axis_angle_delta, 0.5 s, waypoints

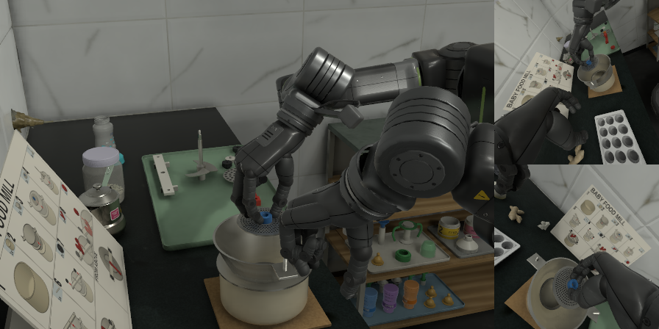R 521 22 173, 0 -1 -100, 98 17 0, 15, tips 15 31 124, 24 61 125, 6 60 125, -10 43 56, -22 42 51. L 521 263 224, 0 -1 -100, -42 91 -1, 44, tips 15 -18 124, 24 -77 125, 7 -76 126, -10 -40 66, -22 -39 60. Base. Camera 739 738 589, -23 -88 -41, -97 26 -1

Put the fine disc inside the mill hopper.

right position: 0.0 -0.2 -4.4; rotation: 0.93 -0.34 0.13 0.1; gripper: 0.0; thumb: 0.0 0.7 -0.2; index: -0.1 -0.4 -0.1; middle: 0.0 -0.3 -0.1; ring: 0.0 0.0 0.0; little: 0.1 -0.1 0.1
left position: 0.0 0.0 0.0; gripper: 4.3; thumb: 0.0 0.0 0.0; index: 0.0 0.1 0.0; middle: 0.0 0.0 0.0; ring: 0.0 0.0 0.0; little: 0.0 0.0 0.0
base: 0.0 0.0 0.0
